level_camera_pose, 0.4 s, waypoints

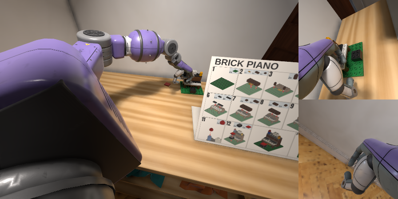R 527 64 -347, 1 100 0, 98 0 -18, 7, tips 17 31 107, 18 63 108, 6 44 74, -10 40 66. L 184 335 537, 0 100 1, -96 0 -27, 26, tips 16 -18 106, 16 -75 107, 6 -43 74, -10 -40 66. Base. Head 60 40. Camera 391, 0 64 77, 100 0 0
R632516163501600500598500482007t500500500i500500500m500500500r500500500 L546584384500600501404500473026t500500500i500500500m500500500r500500500 B500500500 E500500

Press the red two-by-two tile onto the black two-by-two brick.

R632516163501600500598500482006t500501500 L532586395500600500425500434026t500501500
